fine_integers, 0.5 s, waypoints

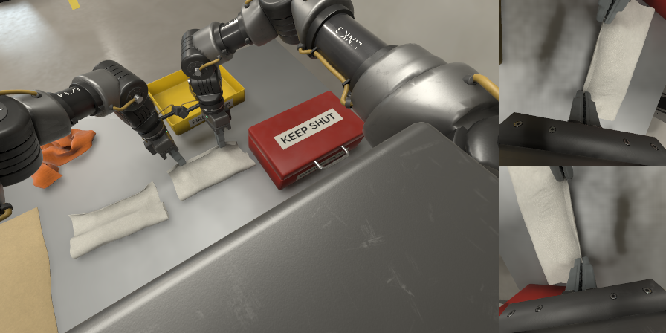R 516 -173 37, -31 7 -95, 95 0 -31, 2. L 521 -36 37, -30 -19 -93, -95 0 31, 2. Base. Head -31 61. Camera 106 -34 642, 41 -25 -87, -52 -86 0
51591,-17327,3674,-20319,-20134,2462,225,52108,-3585,3654,19938,-19380,-1197,196,0,0,0,-5432,10649

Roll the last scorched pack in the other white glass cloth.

51730,-17308,2175,-20325,-20154,2461,0,52246,-3583,2178,19959,-19391,-1189,23,2,0,-2,-5432,10649
